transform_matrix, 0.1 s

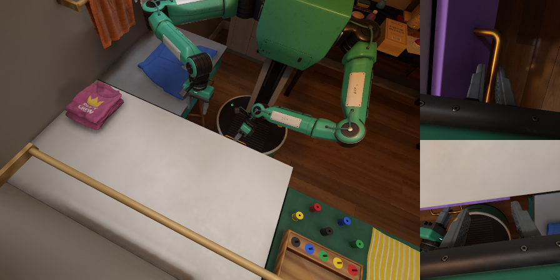R 559 -244 941, 11 5 -99, 1 -100 -5, 60. L 486 -56 701, 54 -28 -79, -82 1 -57, 15. Base. Camera 1071 -23 1664, -48 -13 -87, -41 91 9
right matrix: 0.994 0.013 0.109 0.559 0.007 -0.999 0.054 -0.244 0.110 -0.053 -0.993 0.941; gripper: 0.060
left matrix: -0.166 -0.825 0.540 0.486 -0.959 0.008 -0.282 -0.056 0.228 -0.565 -0.793 0.701; gripper: 0.015
base: 0.000 0.000 0.000

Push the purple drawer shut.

right matrix: 0.994 0.013 0.109 0.559 0.007 -0.999 0.053 -0.244 0.109 -0.052 -0.993 0.941
left matrix: -0.168 -0.819 0.549 0.498 -0.960 0.009 -0.281 -0.056 0.225 -0.574 -0.787 0.703; gripper: 0.013
